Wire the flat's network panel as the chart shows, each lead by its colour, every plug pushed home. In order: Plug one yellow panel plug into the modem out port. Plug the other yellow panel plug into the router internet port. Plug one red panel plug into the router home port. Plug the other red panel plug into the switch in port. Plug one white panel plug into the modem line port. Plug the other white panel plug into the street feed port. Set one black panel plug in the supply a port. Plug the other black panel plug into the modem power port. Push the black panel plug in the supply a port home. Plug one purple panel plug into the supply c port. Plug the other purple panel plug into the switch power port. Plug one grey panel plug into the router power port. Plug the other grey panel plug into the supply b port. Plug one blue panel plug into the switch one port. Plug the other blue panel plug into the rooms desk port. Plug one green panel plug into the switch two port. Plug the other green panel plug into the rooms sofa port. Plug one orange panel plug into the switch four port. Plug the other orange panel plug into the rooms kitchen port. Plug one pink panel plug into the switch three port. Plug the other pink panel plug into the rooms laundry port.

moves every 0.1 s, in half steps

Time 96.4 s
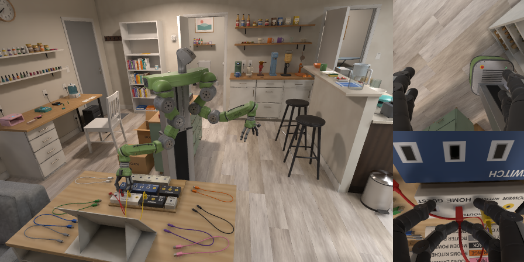C525 R371730525495586450599497485056t518459647i518531650m482510645r482492644e434685604 L595698641500600500421500438126t518574647i518426647m482426647r482574647e526662663

hold
hold
hold
hold
R502524503
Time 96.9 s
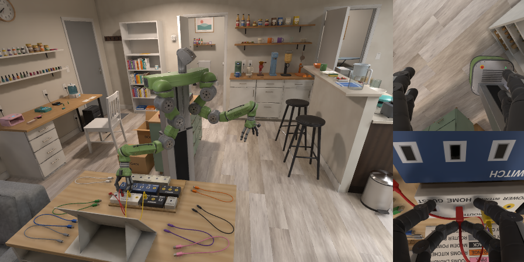C525 R371730525495586449599497485056t518459647i518531650m482511644r482493643e434686604 L595698641500600500421500438126t518574647i518426647m482426647r482574647e526662663

R504518502
R504512502
R502506503
R501506502
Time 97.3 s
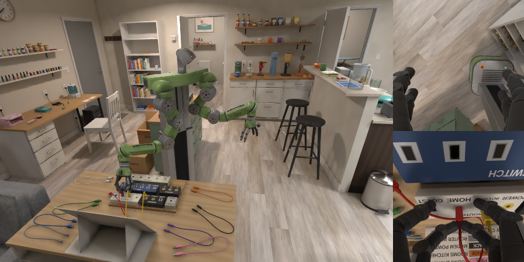C525 R371730525495587450599497485056t518459647i518531650m482510645r482492644e434685604 L594698640500600500421500438126t518574647i518426647m482426647r482574647e526662663

hold
hold
Rt500480500i500519497m500512499r500486499
Rt500483501i500530498m500513498r500488497
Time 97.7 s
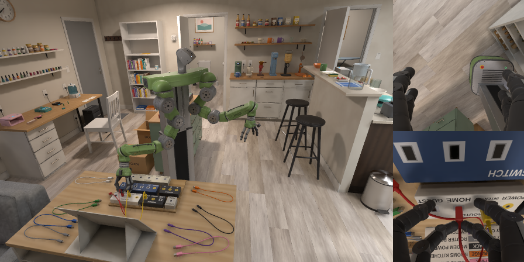C525 R371730526496587451599497485065t518454647i518535650m482511644r482491643e433685604 L595698640500600500421500438126t518574647i518426647m482426647r482574647e526662663

Rt500483500i500530497m500512497r500488497
Rt500487500i500522497m500507501r500493501
Rt500487499i500517497m500500502r500499503
Rt500487498i500513498m500496503r500502503
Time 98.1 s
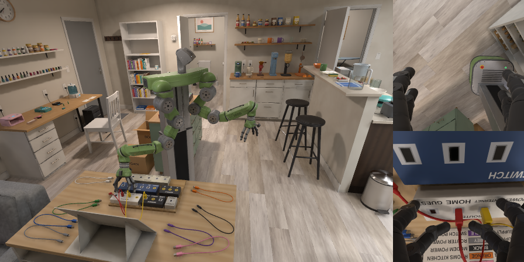C525 R371731526496587452599497485120t518432647i518568647m482523644r482479643e433685604 L594698640500600500421500438126t518574647i518426647m482426647r482574647e526662663

Rt500487496i500511497
Rt500487495i500510497r500502502
Rt500492497m500498501
Rt500497499
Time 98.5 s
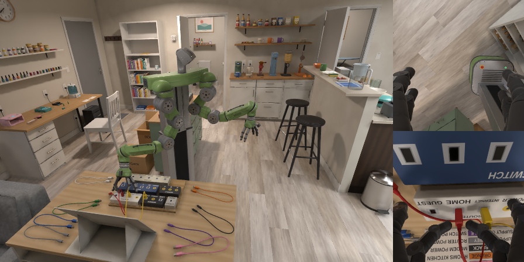C525 R371731526496587452599497485126t518416642i518582643m482519646r482481646e433685604 L594698640500600500421500438126t518574647i518426647m482426647r482574647e526662663

Rr500501501
Rt500501500
R501496504t500501500
R501480512t500501500
R502458523
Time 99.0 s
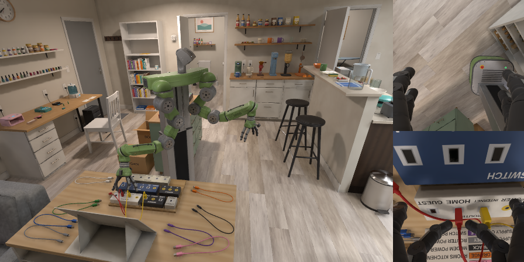C525 R371729526496587452599497485126t518417642i518583643m482518646r482482647e434685604 L594698640500600500421500438126t518574647i518426647m482426647r482574647e526662663

R504434536
R504418546
R503410549
R503408545
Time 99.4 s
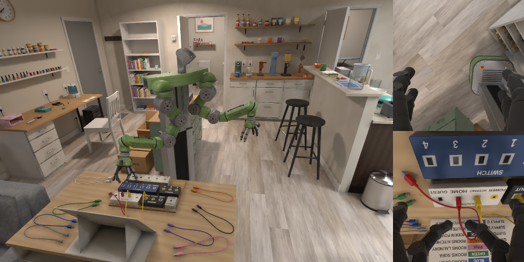C525 R372714535495587451599497485126t518417642i518583643m482518646r482482647e436681606 L594698640500600500421500438126t518574647i518426647m482426647r482574647e526662663

R503404528
R500402510
R498406501
R498418501
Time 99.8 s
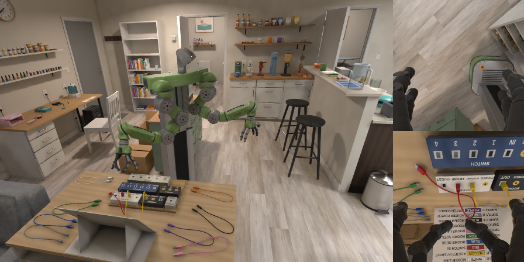C525 R372694538495587452599497485126t518417642i518583643m482518646r482482647e434674604 L594698640500600500421500438126t518574647i518426647m482426647r482574647e526662663

R498436501
R498452501
R500474500
hold
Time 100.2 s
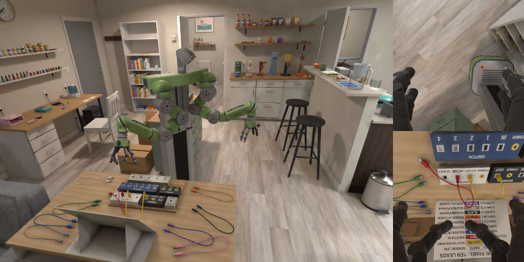C525 R372684538496587452599497485126t518417642i518583643m482518646r482482647e431668603 L594698640500600500421500438126t518574647i518426647m482426647r482574647e526662663

hold
hold
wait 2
B496498500
B488493500
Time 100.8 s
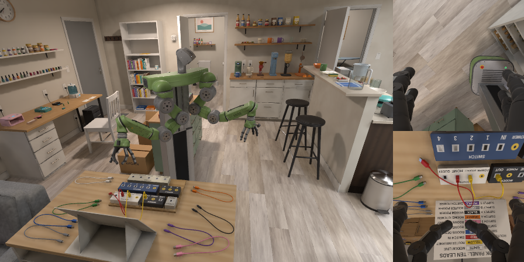C525 R372684538496588452599497485126t518417642i518583643m482518646r482482647e431668603 L594698641500600500421500438126t518574647i518426647m482426647r482574647e526662663

B478488500
B469484500
R487502507 B461480500
B454475500
